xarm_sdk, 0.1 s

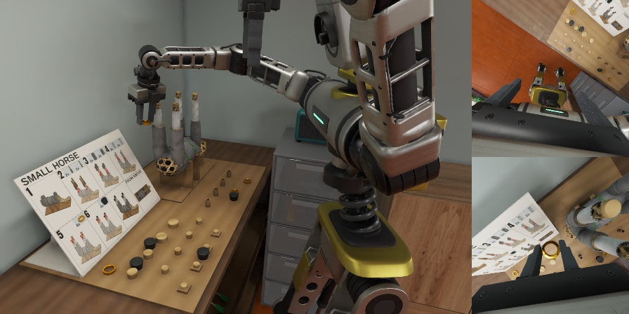R 572 -378 322, 18 -16 -97, -68 -74 0, 34. L 274 56 582, 0 0 -100, 0 -100 0, 110. Base. Camera 333 674 648, -6 -92 -40, -100 5 3
right.set_servo_cartesian([572.4, -378.2, 322.3, 180.0, -14.0, -42.6])
right.set_gripper_position(261)
left.set_servo_cartesian([273.9, 55.8, 581.9, 179.9, 0.0, 0.0])
left.set_gripper_position(850)
base.move(0.0, 0.0, 0.0)

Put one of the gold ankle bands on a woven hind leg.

right.set_servo_cartesian([574.1, -403.2, 366.3, 180.0, -14.2, -42.6])
right.set_gripper_position(238)
